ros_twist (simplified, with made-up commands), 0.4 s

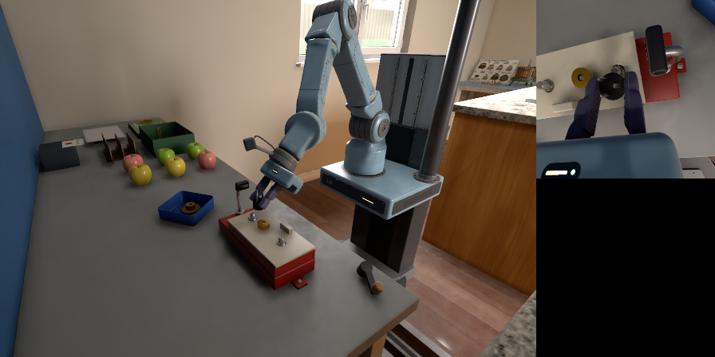R 638 162 898, 71 0 -70, 0 -100 0, 27. Camera 934 658 1214, -50 -76 -42, -83 55 -1

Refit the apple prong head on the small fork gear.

twist: {linear: {x: 0.040, y: 0.002, z: -0.017}, angular: {x: 0.00, y: 0.00, z: 0.00}}
gripper: {position: 0.017}
